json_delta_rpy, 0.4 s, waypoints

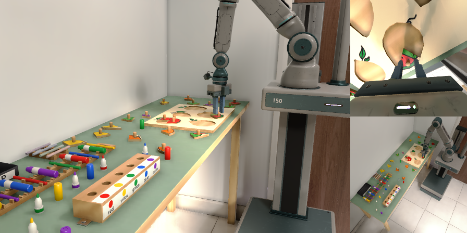R 96 -324 40, 1 0 -100, -89 45 -1, 30. Base. Camera 1512 69 369, -89 -38 -24, -39 92 1

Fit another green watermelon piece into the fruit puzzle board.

{"arm": {"position": {"x": -77.4, "y": -4.0, "z": 32.5}, "rotation": {"roll": -0.1, "pitch": 0.5, "yaw": 6.5}}, "base": {"forward": 0.1, "left": 0.0, "turn_left": 0.0}}
